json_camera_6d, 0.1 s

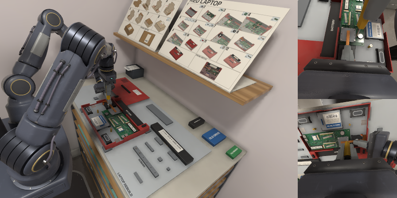R -218 -38 865, -10 83 55, -56 -50 65, 16. L -231 19 962, 35 94 -7, -81 26 -53, 0. Base. Camera 620, 10 -83 -55
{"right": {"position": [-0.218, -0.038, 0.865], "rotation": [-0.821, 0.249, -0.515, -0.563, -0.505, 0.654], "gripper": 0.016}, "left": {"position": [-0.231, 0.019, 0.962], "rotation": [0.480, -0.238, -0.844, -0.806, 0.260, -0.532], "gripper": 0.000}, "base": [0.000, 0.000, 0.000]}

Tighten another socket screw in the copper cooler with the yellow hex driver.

{"right": {"position": [-0.218, -0.036, 0.866], "rotation": [-0.806, 0.260, -0.531, -0.584, -0.498, 0.641], "gripper": 0.000}, "left": {"position": [-0.231, 0.021, 0.963], "rotation": [0.482, -0.235, -0.844, -0.806, 0.259, -0.533], "gripper": 0.000}, "base": [0.000, 0.000, 0.000]}
